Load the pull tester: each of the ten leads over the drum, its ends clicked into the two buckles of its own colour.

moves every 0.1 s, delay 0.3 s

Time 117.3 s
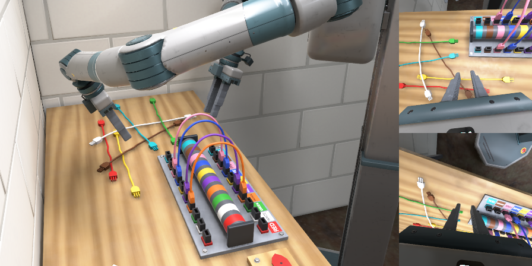C528 R507651571466592483546500411032e536573666 L442651533539590520546500411032e473568460

R501499502500499499500
R499499513502496496500 L500497499499496502500
R496499527505491492500 L499496499497491505500
R489501549510483485500 L499492498494483509500
R483502566515476479500 L501488498492477512500
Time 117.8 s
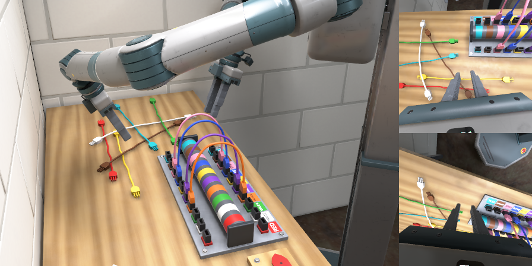C528 R507651571467593482546500411032e536573666 L442651533539590520546500411032e473568460

R475504576519472476500 L507483499490474513500
R470505578522470475500 L514479499489472513500
R465508578525469476500 L522475500488472512500
R460510576528468478500 L531474500487472511500
R456510574530468481500 L539473502486472510500e495480502
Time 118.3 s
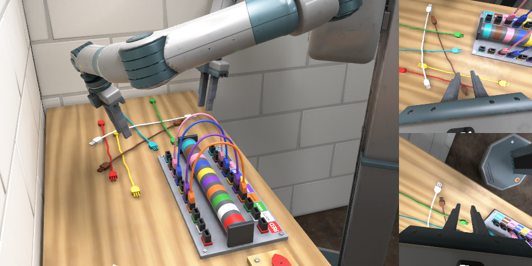C528 R501652591489599492566501425032e534555671 L442648533523595519564499424032e474564452

R452507572532467484500 L548476503486472508500e492482513
R447503570534467487500 L556478505485473507500
R443498567536467491500e472520445 L563482506485473506500
R439493564537467494500e483533456 L570485506484474504500
R439491561537467497500e491541466 L575487507484474503500
